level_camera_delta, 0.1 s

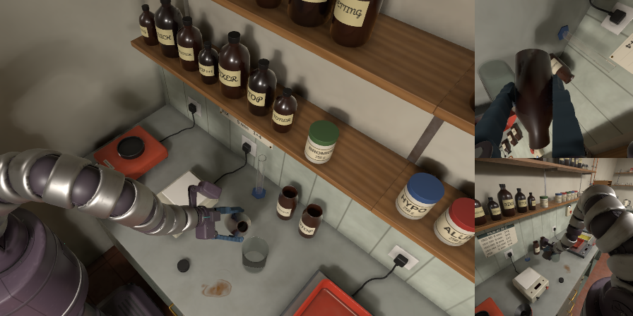R 8 1089 595, 68 60 42, -4 -54 84, 83. Camera 2160, 0 79 61, 100 0 0

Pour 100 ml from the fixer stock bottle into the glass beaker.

R519492520513506506491
